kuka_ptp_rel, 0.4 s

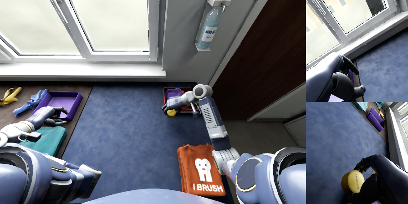R joints 39 27 -49 93 55 -92 -67, 447 -113 102, 10 -1 -99, 6 100 0, 50, tips 15 14 124, 23 79 126, 6 78 125, -10 42 56, -22 42 51. L joints 67 15 2 109 56 -99 -46, 361 443 197, 34 -15 -93, -94 0 -34, 17, tips 15 -24 124, 15 -70 125, 6 -43 74, -10 -41 66, -22 -40 59. Torso joints 598. Base. Head 0 54. Camera 105 1 689, 58 0 -81, 0 -100 0

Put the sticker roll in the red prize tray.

R: PTP_REL {A1 -1.03, A2 7.26, A3 3.47, A4 -9.39, A5 4.66, A6 -0.17, A7 -4.87}
R: GRIP(34.9)
L: GRIP(16.9)
